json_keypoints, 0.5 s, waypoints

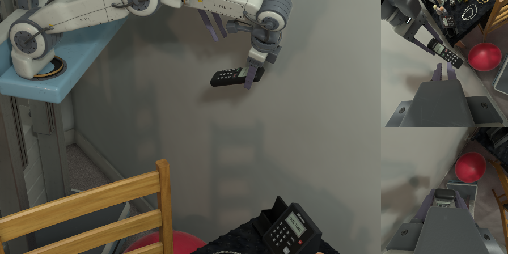R 825 -122 359, -17 39 -90, -23 -91 -35, 46. L 727 -82 442, 52 -17 -84, -83 -32 -45, 12. Camera 949 -1368 1085, -18 79 -58, 97 24 3
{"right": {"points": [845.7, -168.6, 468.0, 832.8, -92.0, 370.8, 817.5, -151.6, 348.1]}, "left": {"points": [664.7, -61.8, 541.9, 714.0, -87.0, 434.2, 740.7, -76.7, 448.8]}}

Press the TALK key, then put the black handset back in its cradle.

{"right": {"points": [869.8, -209.1, 417.5, 870.9, -146.0, 311.8, 877.6, -198.5, 295.0]}, "left": {"points": [649.8, -42.0, 505.4, 664.0, -78.2, 381.5, 737.4, -18.4, 412.4]}}
